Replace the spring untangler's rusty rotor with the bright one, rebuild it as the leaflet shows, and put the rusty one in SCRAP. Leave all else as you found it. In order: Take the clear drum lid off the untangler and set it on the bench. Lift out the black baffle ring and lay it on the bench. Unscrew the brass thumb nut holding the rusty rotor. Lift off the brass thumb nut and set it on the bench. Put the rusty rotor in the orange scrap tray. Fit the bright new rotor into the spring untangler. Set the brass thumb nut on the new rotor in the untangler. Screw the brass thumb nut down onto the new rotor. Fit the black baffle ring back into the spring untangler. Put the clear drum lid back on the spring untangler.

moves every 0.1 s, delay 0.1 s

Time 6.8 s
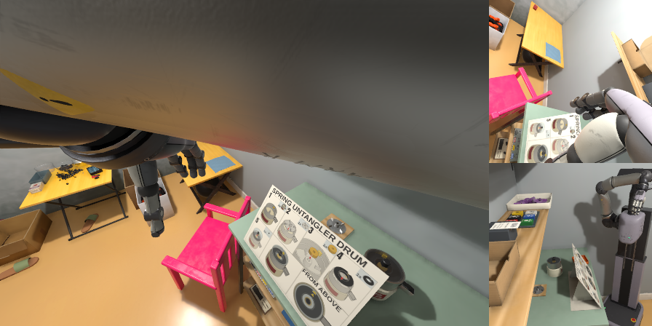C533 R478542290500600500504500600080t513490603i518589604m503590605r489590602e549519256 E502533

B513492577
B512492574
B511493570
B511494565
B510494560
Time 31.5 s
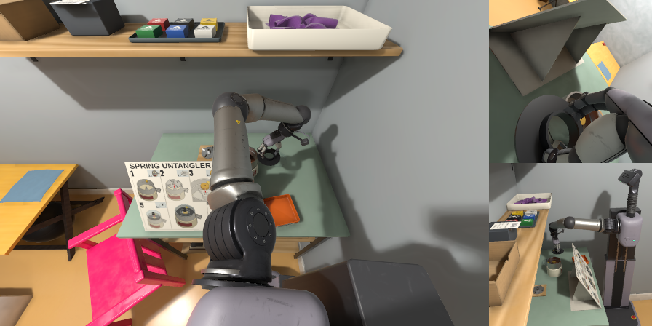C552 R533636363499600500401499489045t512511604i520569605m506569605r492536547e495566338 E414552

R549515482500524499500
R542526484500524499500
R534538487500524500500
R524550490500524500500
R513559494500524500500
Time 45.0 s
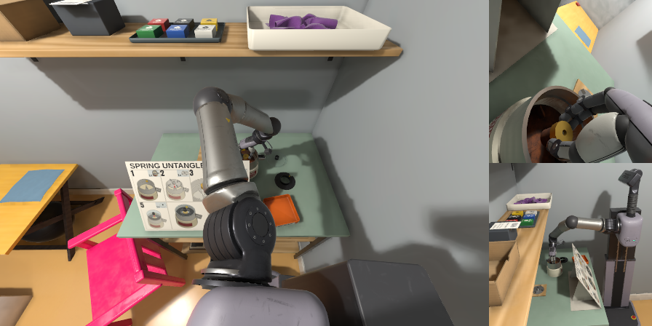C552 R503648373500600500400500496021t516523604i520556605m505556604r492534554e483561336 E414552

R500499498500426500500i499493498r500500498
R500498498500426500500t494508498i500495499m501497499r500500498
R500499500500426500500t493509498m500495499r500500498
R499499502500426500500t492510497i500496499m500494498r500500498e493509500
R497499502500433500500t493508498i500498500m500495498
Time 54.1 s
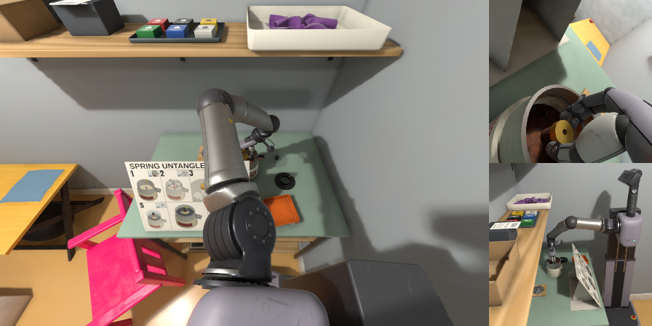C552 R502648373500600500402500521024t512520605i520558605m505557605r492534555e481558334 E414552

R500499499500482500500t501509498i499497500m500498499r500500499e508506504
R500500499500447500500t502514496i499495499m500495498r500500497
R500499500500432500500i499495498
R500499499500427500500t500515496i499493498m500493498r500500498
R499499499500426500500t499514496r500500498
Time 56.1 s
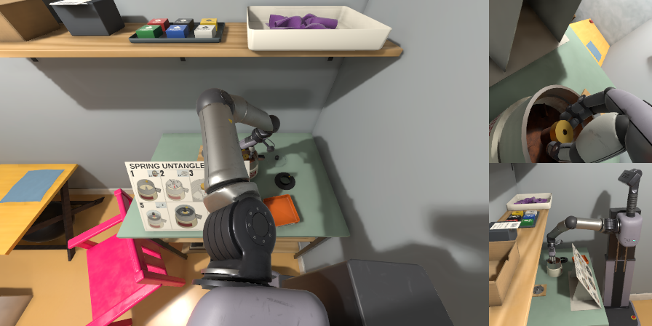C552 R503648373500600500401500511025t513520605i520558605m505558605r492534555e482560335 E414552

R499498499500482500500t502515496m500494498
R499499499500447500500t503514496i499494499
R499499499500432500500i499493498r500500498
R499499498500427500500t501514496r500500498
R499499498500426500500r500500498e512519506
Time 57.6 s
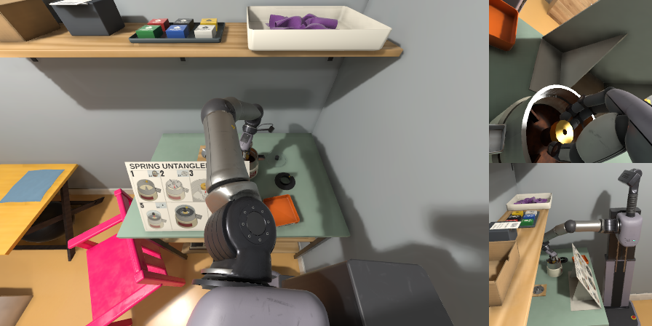C552 R503649373500600500433500426027t512519604i520560605m505559605r492534549e485567337 E414552

R499498500500574500500t500498500r500500502
R500498499500574500500t500505500i500497500m501497501r500500506
R500498499500574500500i500496500
R501499499500570500500m500496500e484476489
R500499499501550500500t500502499i500501500m500500499
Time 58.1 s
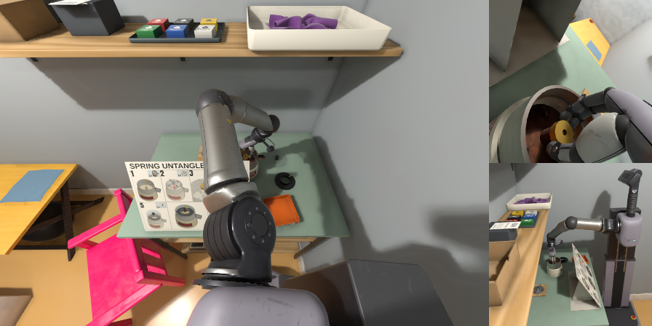C552 R503648373500600500402500522024t512520605i520558605m506558606r492534555e480558334 E414552

R500499498501528500500t501507498i500499500m500498499r500500499
Rt502513497i499496499m500495498r500500497
Rt502513497i499495499m500494498
R499499499500500500500t501508498i500496499r500500498
Rr500500498
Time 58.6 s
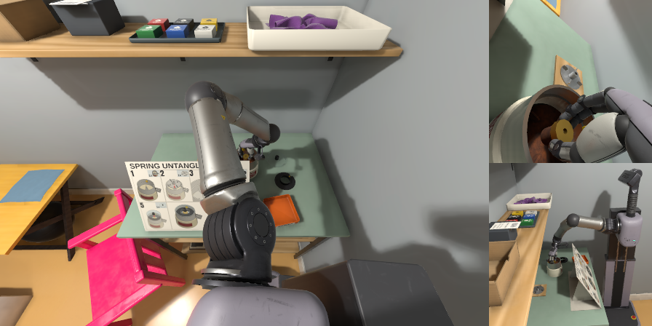C552 R503648373500600500415500553022t512523604i520557605m506558605r492534552e479555333 E414552

R499499500500487500500r500500498
R499499500500465500500t501509498r500500498
R499499500500444500500
R500499499500432500500i499498500m499496499r500500498
R500499499500428500500t500511498i499497500
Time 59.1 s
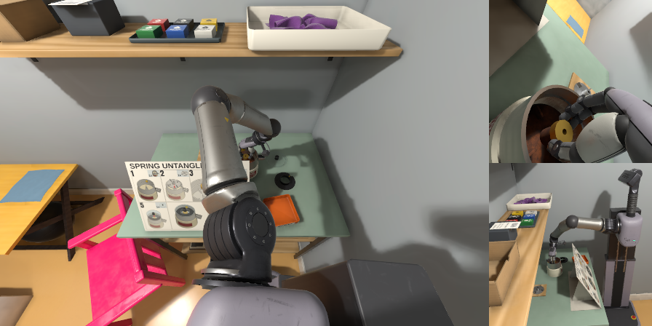C552 R503648373500600500400500506022t514522604i520557605m505556605r492534550e482561335 E414552

R500499499500426500500t499513497i499496499m500495499r500501498e515521508
R500499499500426500500t499514496i499495498m500494498
R500499499500426500500
R500499499500426500500i500495499r500501499
R499499499500426500500e488505498
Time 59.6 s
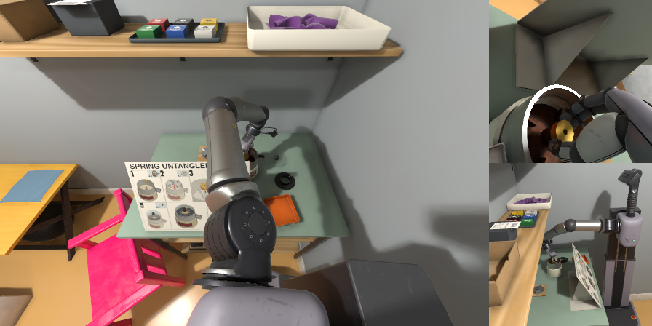C552 R503648373500600501436500423021t513523604i519557604m505556605r492535548e485567337 E414552

R499499499499451500500t500507499i500498500m500497499
R499499499500496500500t501500500i499500500m500500501r500499501
R500499499500537500500t500499500i499502500m500502500
R500499499500562500500t500498500i500503500m500503500
R500499499500571500500t500498500i500503500
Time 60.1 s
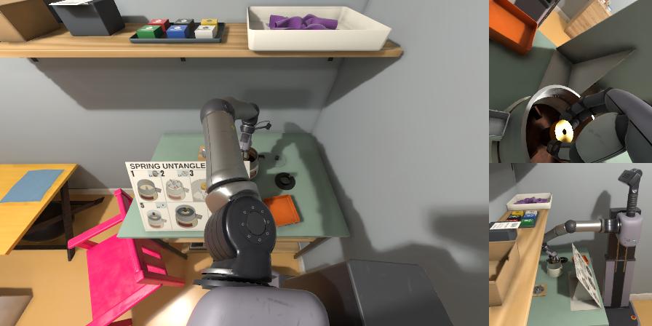C552 R503648373500600500449500414025t513520604i519558605m505558605r492534548e485568337 E414552

R499499499500574500500m500502500
R499499499500574500500t500498500i500499500m500502500e497483496
R500499499500574500500i501500500r500500503
R500499499500573501500t499504500i501496500m500495500r500499507
R501499499500573500500t500502500i500501500m500499500
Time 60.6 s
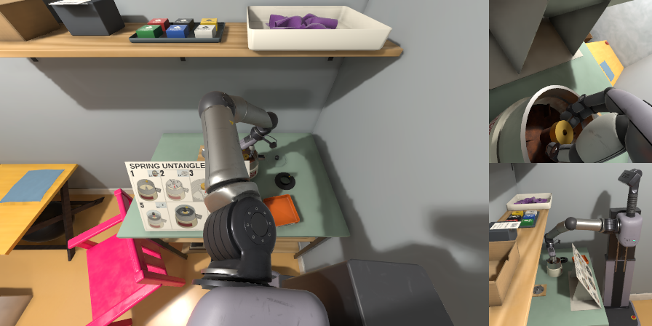C552 R503648373500600500400500501028t513519605i520559605m505560605r492534551e483561335 E414552

Rt500507499i500498500m500497499r500500503
R500498499500504500500t501512497i499496499m500497498r500501498
R499499500501463500500t501515496i499493499m500494498r500500497e511511506
R499499500500438500500
R499499500500429500500r500500498
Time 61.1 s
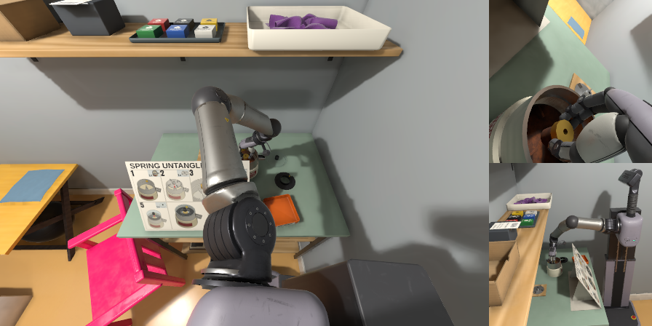C552 R503648373500600500400500507021t514523604i520556605m505557604r492534552e482561335 E414552

R499499499500426500500r500500498
R499499499500425500500r500500498
R500499499500425501500r500500498e505515503
R500499499500425501500
R500499499500425500500
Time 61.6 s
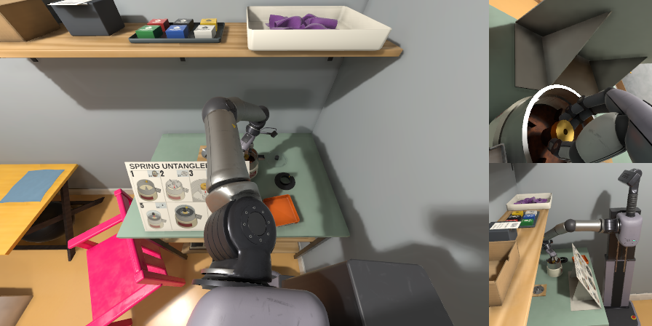C552 R503649373500600500444500417021t514523604i519556605m505557604r492534549e485568337 E414552

R499498499500450500500t499507498i500498499m500498499
R499499499500494500500t501500500i500499500m500499500r500500501
R499499499500536500500t500498500i500501500m500501500e514498503
R500499499500561500500t500497500i500503500m500503500
R500499499499570500500i500503500m500504500
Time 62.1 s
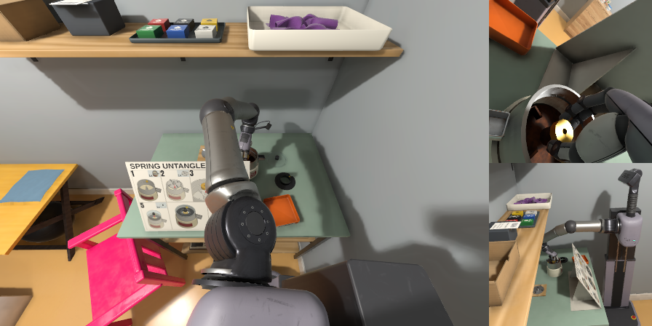C552 R503648373500600501449501414025t514520604i520558605m505558604r492534550e485567337 E414552

R500499499499573500500m500502500
R500499499500574500500t500498500i500502500m500501500r500500502
R500498499500574500500t499498500r500500503e491480494
R500498499501574500500t499504500i500496500m501496501r500500505
R500499499501573500500i500496500
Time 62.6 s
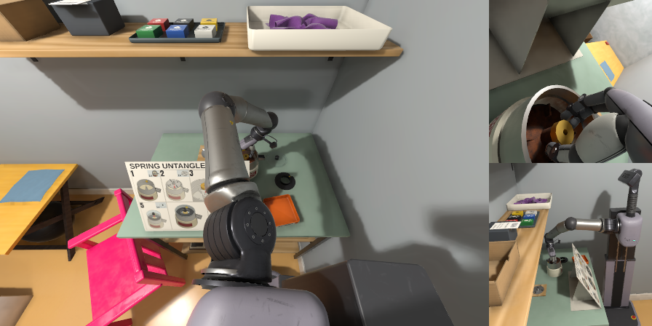C552 R503648373500600500400500501029t513518604i520560605m505560605r492534553e483561335 E414552

R500499499i500496500
R500499499500504500500t500502500i500501500m500500499
R500499500500463500500t501507498i500499499m499498498r500500499
R500499500500438500500t501512497i499496499m499495498r500500497e518520510
R500499500500429500500t500511497m500496499
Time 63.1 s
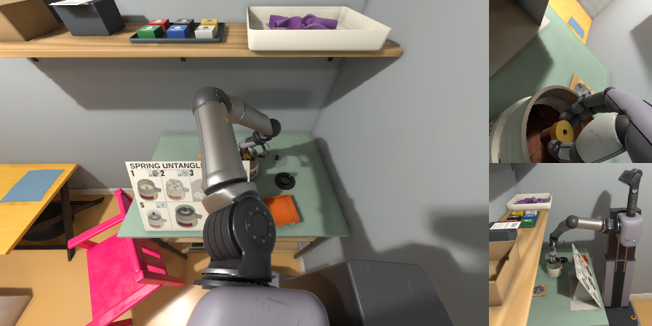C552 R503648373500600500400500506022t514522604i520557605m505557604r492534554e482561335 E414552

R499499499500426500500t499511497i499496499m500495499
R499499499500425500500r500500498
R499499499500425500500t498512497i500494499m500494498r500500498
R500499499500425500500r500500498e498511502
R500499499500425500500r500500498
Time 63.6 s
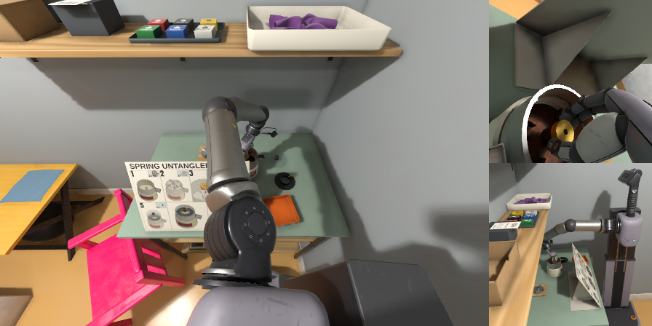C552 R503648373500600501444501417021t514522604i520556605m505556604r492534550e485567337 E414552

R500498500499451500500t499506498i500498499m500497499r500500499
R499499500499495500500t501500500i499501500m500500501r500500501
R499499499500537500500t501499500i499502500m500502500
R500499499500561500500t501497500i499503500m500503500
R500499499500570500500
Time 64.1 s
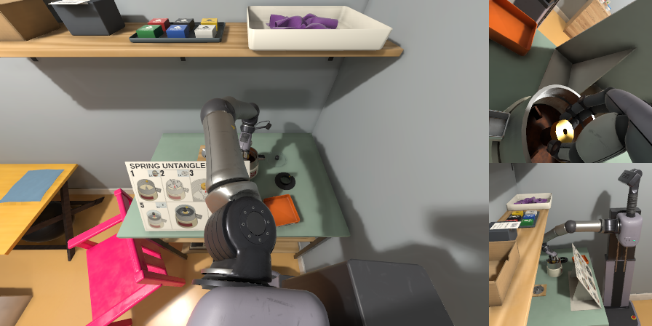C552 R503648373500600500449500414026t514520604i519558605m505558605r492534551e485568337 E414552

R500499499500573500500e504487499
R499499499500574500500t499499500i501501500m500501500r500500502
R500498499500574500500t499499500i501501500m500502500r500500503
R500498499500574500500t498504500i501497500m500496500r500500504
R500498500501573500500e484475489
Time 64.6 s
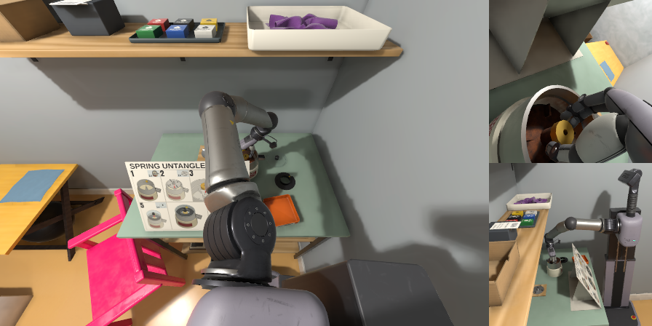C552 R503648373500600500400500501028t513519604i520559605m505560605r492534554e483561335 E414552

R500499499501561500500
R500499498500539500500t500502500i500501500m500501500
R500499498t501507499i499499500m500499499r500500499
Rt502512497i499496499m500496498r500500497
Rt502509498
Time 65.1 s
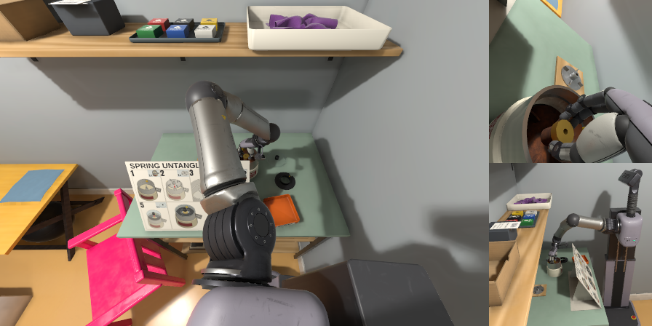C552 R503648373500600500415500553023t512522604i520558605m505557605r492534554e479555333 E414552

Ri500495499m500495499
Rr500500498
Rr500500498
R499499499501487500500r500500498
R499499499501465500500
R499499500500444500500r500500498
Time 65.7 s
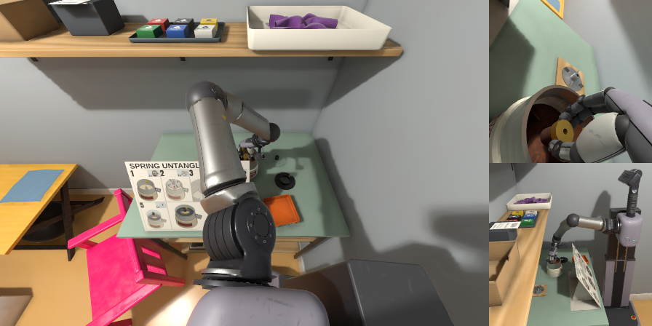C552 R503648373500600500412500547022t513522604i520557605m505556605r492534550e479555333 E414552

R499499499500432500500
R500499499500428500500t499511497r500501498e517523510
R500499499500427500500t498512497i499496499m500496499
R500499499500427500500t498513496i499495499m500495498
R500499499500427500500r499501499
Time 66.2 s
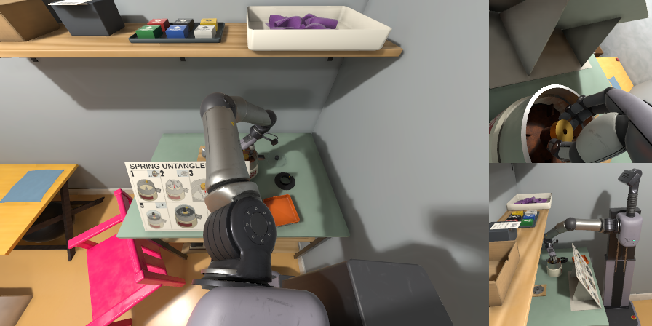C552 R503648373500600500416500446021t513522604i520556605m505556605r492535548e485565337 E414552

R500499499500427500500t499514497i499494499m500494498e498510501
R500499499500427500500
Rt500507498i500497499m500497499
R499499499500496500500t500500499i500501500m500499500r501499500
R500500499500537500500t500498500i500502500m500502500
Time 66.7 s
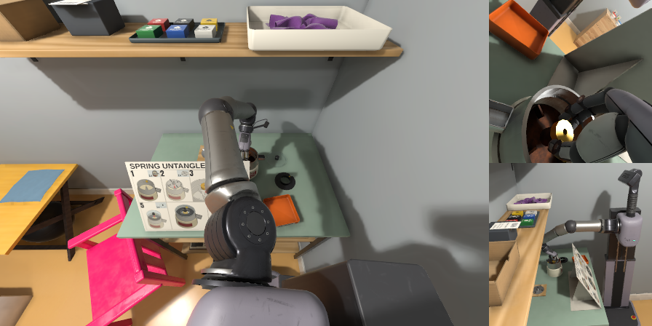C552 R503648373500600500479500402022t513521604i520557605m505556605r491535547e483568337 E414552

R500500499500562500500t500498500i500503500m500503500
R500499499499571500500t500498500i500503500m500503500
R499498499499573500500e504487499
R499498499500574500500t500498500m500502500r500500503
R500499499500574500500i500501500m500502500r500499504
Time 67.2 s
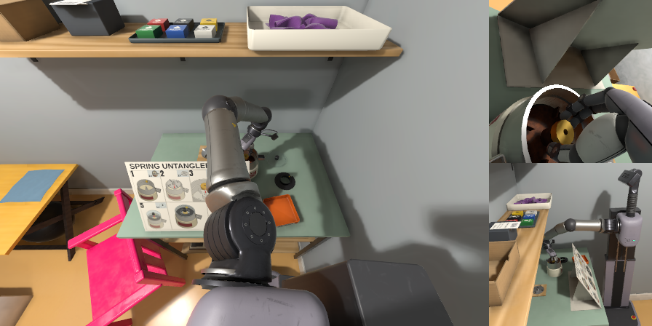C552 R502648373500600500409500460029t513518604i520560605m505560605r492535548e485564337 E414552

R501499499500574500500t500505500i500496500m500496500r500499508
R500499500500573500500t500505500e486476490
R500498499i500496500
R500498499500504500500i499500500m500500499r500500501
R500499499501462500500t502508498i499498499m500498499r500500498
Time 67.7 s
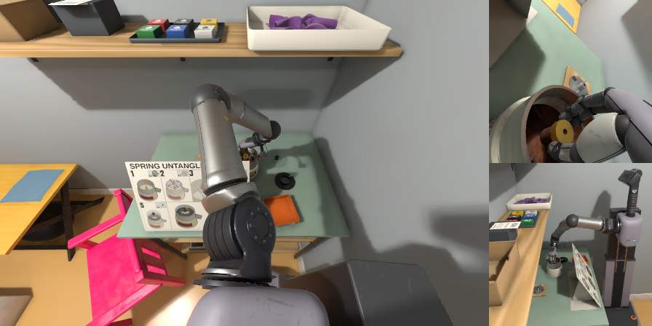C552 R503648373500600500407500537024t512520604i520557605m505557605r492534556e481557334 E414552

R500500500500438500500t502514497i499495499m500495498
R500500499500429500500r500500497
R500499499500427500500t499513497i499494499m500494499
R499499499500426500500i499493498r500500498e509518505
R499499499500426500500m500494498r500500498
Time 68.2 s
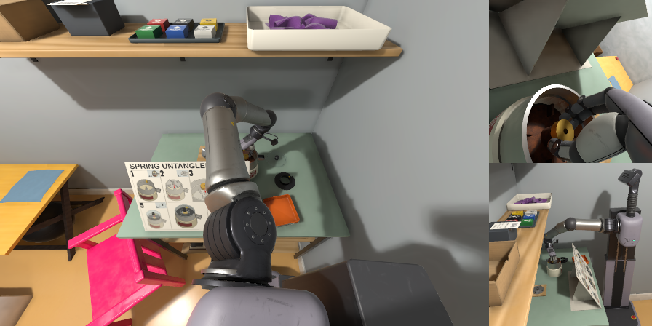C552 R503648373500600500415500447021t514522604i519556605m505556605r492534552e485565337 E414552

R500499499500426500500t499513496r500500498
R500499499500426500500
R500499499500451500500t499507498i500497499m500497499
R499499499499495500500t501500500i500500501m500500501r500500501e504501501
R500499499500537500500t500498500i500501500m500501500
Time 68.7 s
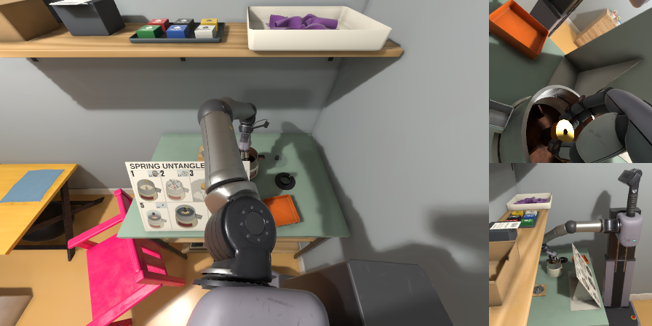C552 R503648373500600500479500402022t513521604i520556605m505556605r492534550e483568337 E414552

R500499499500562500500t500497500i500503500m500503500
R500499499500571500500t500497500i500504500m500504500
R499499499500573500500i500503500m500503500
R499499500500574500500t500498500m500502500r500500501e499484497
R500499500500574500500r500500503
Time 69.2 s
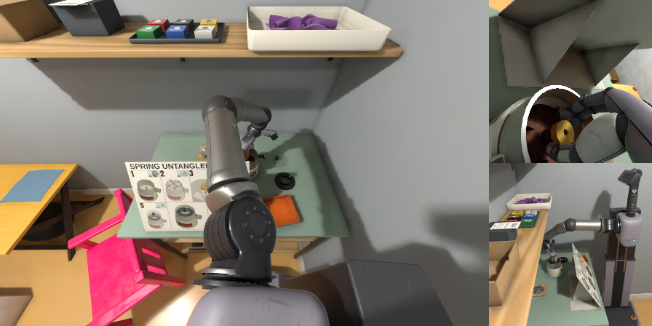C552 R502649373500600500409500460030t513518604i520560605m505560605r492534551e485564337 E414552

R501499499500574501500t500502500m500499500r500500504
R501498499501574500500t500507499i500498499m500497499r500500502
R500498499500549500500t499503500i500497500m500497500r500500502
R500498499500504500500t499504500i500496500m500496500
R499499499500462500500t500498501
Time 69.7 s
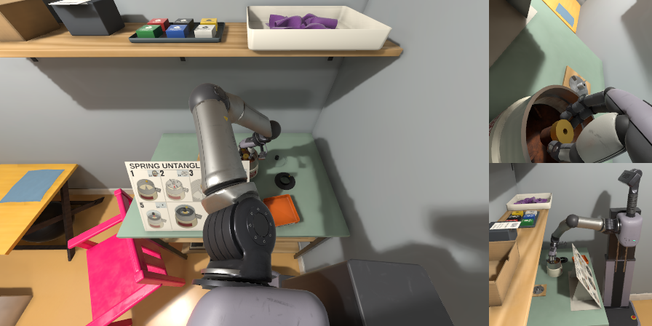C552 R503648373500600500407500537025t512520604i520558605m505558605r492533555e480557334 E414552

R500500500500438500500t501503500i500501500m501500500e518520510
R500500499500429500500t501509498i500499500m500499499r500500498
R501499499500427500500t501514496i499496499m500496498
R500499498500426500500t501513496r500500497
R499498499500426500500t500513496i499493498m500493498
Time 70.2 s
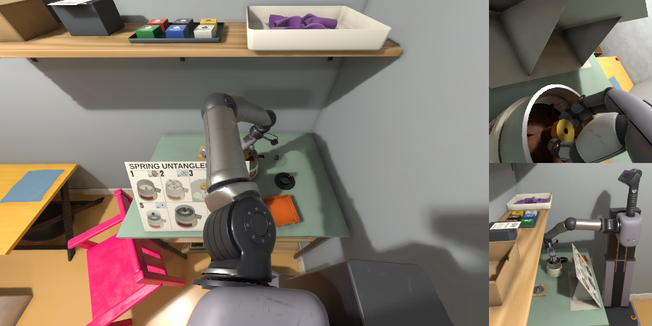C552 R503648373500600500416500446021t514523604i519557605m505557604r492533554e485565337 E414552

R499498499500426500500r500500498e497511502
R500498499500427500500r500500498
R500498499t500507498i500497499m500497499r500500499
R500498499500496500500t500501500i500501500m500501500r500500501
R500499499500537500500t500499500i500502500m500502500
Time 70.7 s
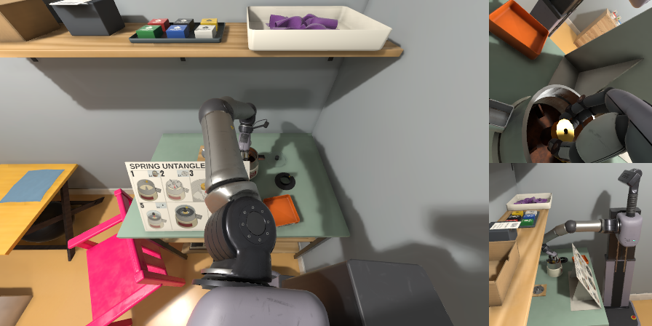C552 R503648373500600500479500402022t514522604i520557605m505556605r492533552e483568337 E414552

R500499498500562500500t500497500i500503500m500503500
R500499498500571500500t500498500
R499499499500574500500e503486498
R499498500500574500500m500501500
R500498500500574501500
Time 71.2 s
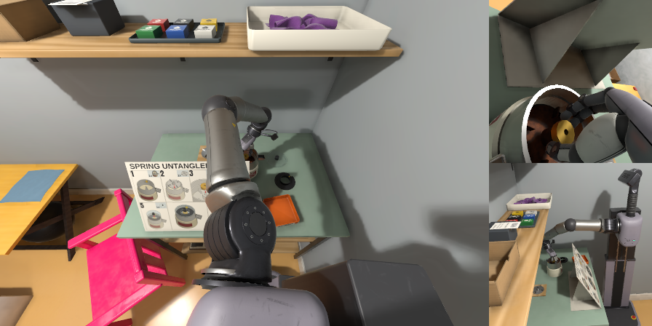C552 R502648373500600500408500460028t514519604i520560605m505559605r492533553e485564337 E414552

R501499499500574501500t499504500i500497500m500496500r500500503
R500499499500573500500e485474489
R500499499500561500500
R500498498500539500500i500501500m500501500
Rt501507498i500499500m500498499r500501499
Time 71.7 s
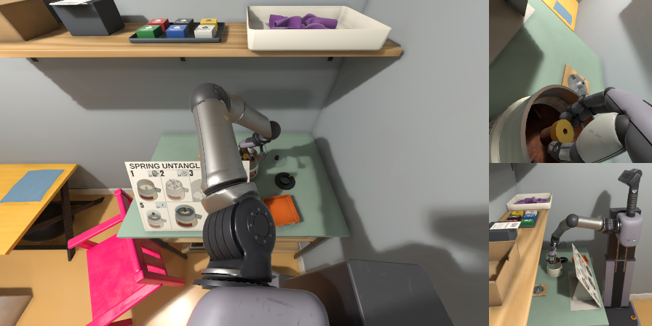C552 R503648373500600500413500549024t512520605i520558605m505557605r492533555e480555333 E414552

R500499499t502512497i499496499m500495498r500500497
hold
Rt501508498m500494498r500500498
R499499499500496500500r500500498
R499499500500476500500r500500498
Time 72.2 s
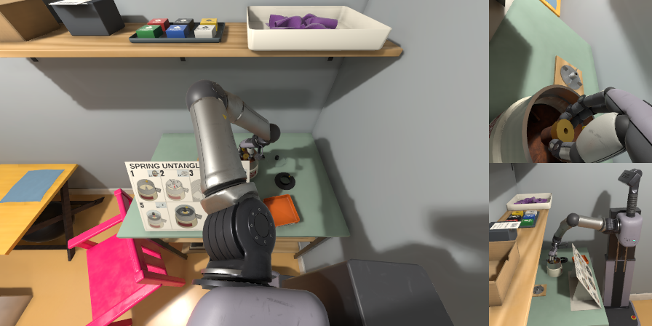C552 R503648373500600500415500552022t512522604i519557605m505557605r492534552e480555333 E414552

R499499500501454500500i500497500r500500498
R499499500501437500500
R499499499500430500500t499510498r500500498
R500499499500427500500t499512497i500497499r500500498
R500499499500426500500t498513497i500496499m500495499e513520507
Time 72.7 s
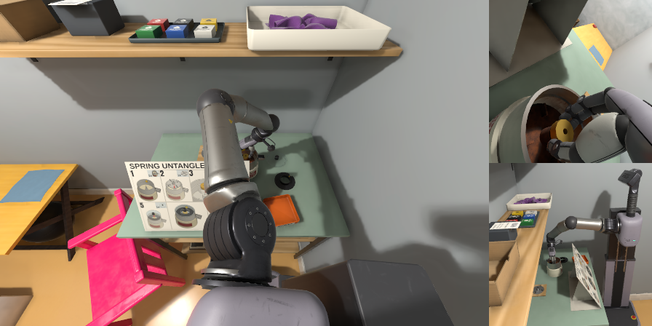C552 R502648373500600500403500475022t514522604i520556605m505556604r492534549e484563336 E414552

R500499499500426500500t498513496m500494498r500501498
R500499499500426500500
R500499499500426500500t499513497i499496499
R499499499500433500500t500510498i499497499m500495498e487504498
R499499499500472500500t500503500i500499500m500498500
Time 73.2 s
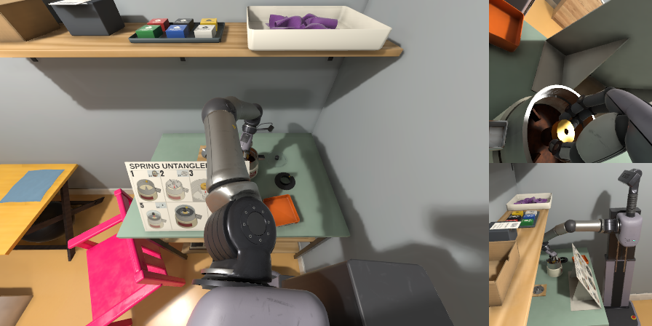C552 R503648373500600500472500404021t512522604i520556605m505556605r492535547e483568337 E414552

R499499499500518500500t500499500i500501500m500501500
R500499499500553500500t500498500i500502500m500502500
R500500499499568500500t500497500i500504500m500503500
R500499499499572500500m500503500e507490500
R500499499500573500500i500501500
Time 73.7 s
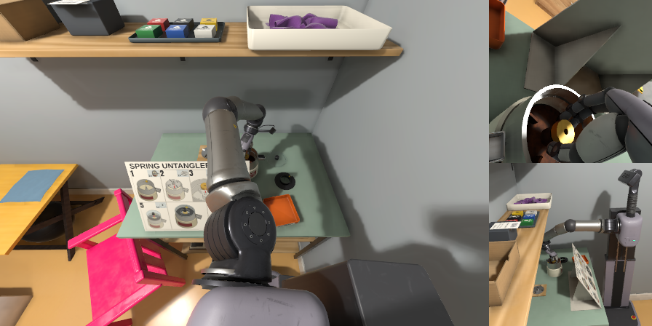C552 R503648373500600500425500433028t513519604i520560605m505560605r492535547e486566337 E414552

R499498499500574500500i500501500r500499503
R500498499500574500500t500505500i500497500m500496500r500499508
R500499500500574500500i500496500e486475490
R501499499500566500500m500496500
R500499499500527500500i500501500m500501500
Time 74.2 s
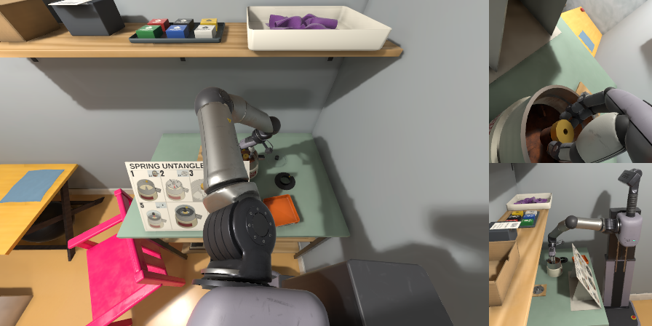C552 R503648373500600500402500521024t512520605i520557605m505557605r492534554e482560335 E414552

R499499498501482500500t501508498i500499500m500498499r500500499
R499499500501448500500t501512497i499496499m500495498r500500497
R500500500500432500500t501513496i499495499m500494498
R500499500500427500500t500514496i499495499m500493498r500500498
R499499499500425500500t499514496r500500498e513518506
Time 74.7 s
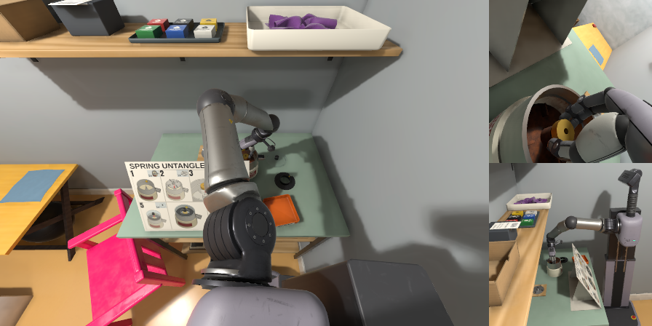C552 R503648373500600500403500476021t514523604i520557605m505557605r492534552e484563336 E414552

R499499499500425500500t498513496i500494499r500500498
R499499499500425500500i500495499r500500498
R500498499500425500500t498514496r500500498
R499498500500433500500t499511497i499497499m500495498
R499499499499472500500t500504500i500499500m500498500r500500501
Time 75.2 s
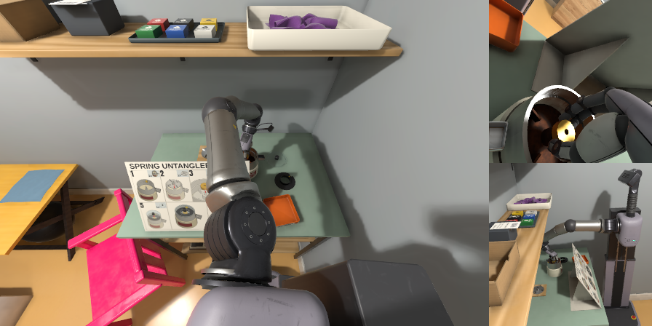C552 R503648373500600501471501404021t513522604i520556605m505556605r492534549e483567337 E414552

R499499499500517500500t501499500i500501500m500501500
R500499499500551500500t500498500i500502500m500502500
R500499499500567500500t500497500i500504500m500503500
R500499499500572500500m500503500
R499499499500573500500t500498500e501485498
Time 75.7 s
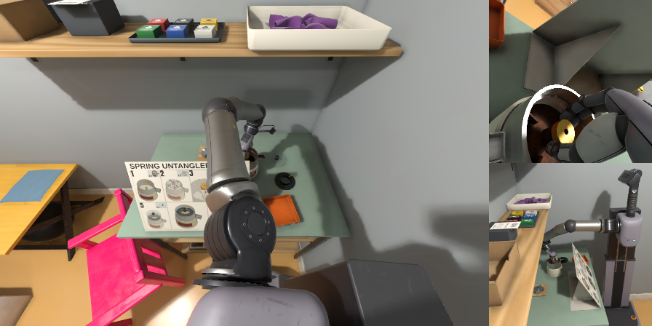C552 R503648373500600500425500434028t514519605i520560605m506560605r492534551e485566337 E414552

R499498500500573500500r500500502
R500499500500573501500t499505500i500497500m500496500r500500505
R501499499500574500500t499505500i500496500
R501499499500566500500i500496500m500496500
R500498498500527500500t501504499i499500500m500500499
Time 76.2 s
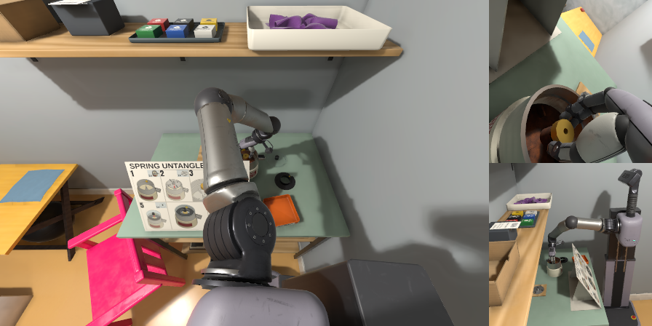C552 R503648373500600500405500530024t512521605i520557605m506557605r492534555e480558334 E414552

R499498499501482500500t501509498i499499500m500498499r500500498
R500499500501448500500t502513496i499496499m500495498e516517509
R500500500500432500500t501511497i500496499m500496499r500500497
R499499499500427500500t499511497m499495499
R499499499500425500500t498511497i500496499r500500498
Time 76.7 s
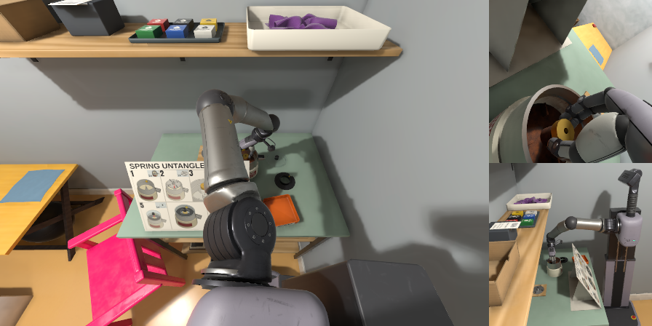C552 R503648373500600500403500476021t515523604i520557605m505557605r492534553e484563336 E414552

R499499499500425500500r500500498
R499499499500425500500m500496498r500500498e500513502
R499499499500425500500t498512497r500500498
R499499499500433500500t498509498i499497499m500497499
R499499499499472500500t500503499i500499500m500499500r500500501
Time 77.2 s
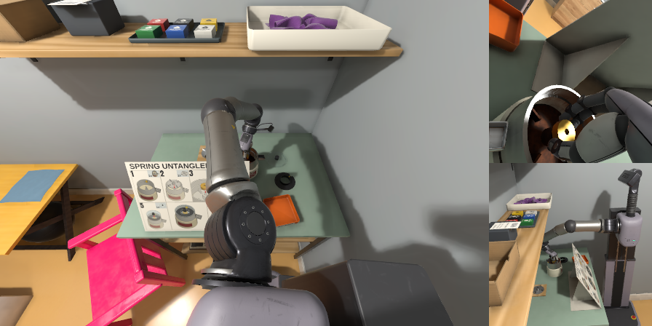C552 R503648373500600501471501404021t514523604i520556605m505557604r492534550e483568337 E414552

R499499499499516500500t500499500i500501500m500501501
R499499499500551500500t500498500i500502500m500502500e515497503
R500499499500566500500t500497500i500504500m500503500
R500499499500572500500
R500499499500573501500i500501500
